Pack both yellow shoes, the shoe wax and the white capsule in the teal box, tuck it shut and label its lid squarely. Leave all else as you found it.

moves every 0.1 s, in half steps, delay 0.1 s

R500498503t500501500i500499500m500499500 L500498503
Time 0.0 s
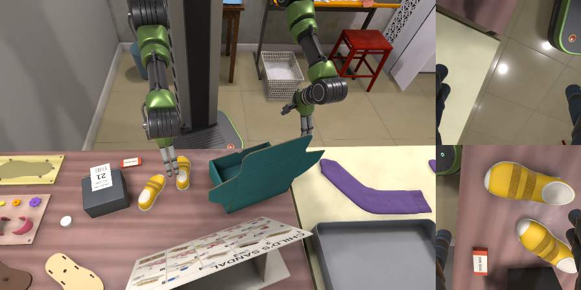C552 R463673374500600500538500407126t500425646i512574647m488574647e453587437 L577673409500600500462500593126t500575645i512426647m488426647e562578468

R497498503487498497500t500509500i500491500m500491500
R493496505467496493500t500512500i500488500m500488500
R465484510455496494500t500511499i500489499m500489499
R427464512457500498500t500510499i500490499m500490499
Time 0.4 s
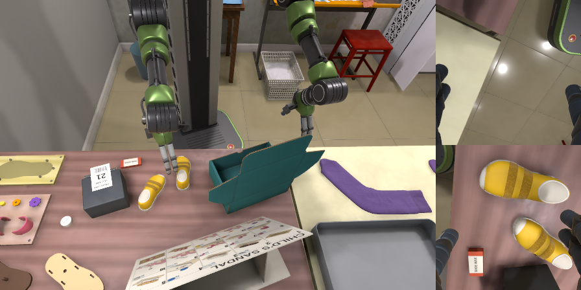C552 R462673373502599489539489408111t500435646i512563647m488563647e452590442 L577673409500600500462500593126t500575645i512426647m488426647e562578468

R395448513466504503500t500511500i500489500m500489500
R379442510472508505500t500512500i500488500m500488500
R377442509475508505500t500512500i500488500m500488500 L499498502
R379442507473508504500t500512500i500488500m500488500
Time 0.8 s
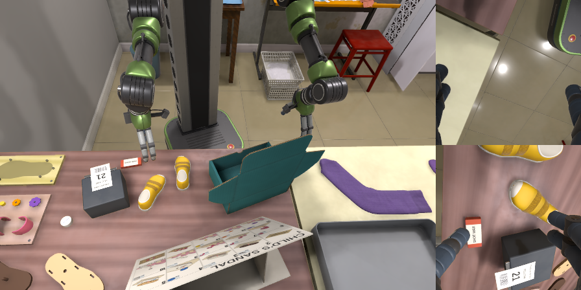C552 R441663375501594467536469412080t500451645i512548647m488548647e445597464 L577673409500600500462500593126t500575645i512426647m488426647e563578467

R404454508477506502500t500512500i500488500m500488500
R444472508t500512500i500488500m500488500
Rt500501500i500499500m500499500
Rt500510498i500492499m500492499
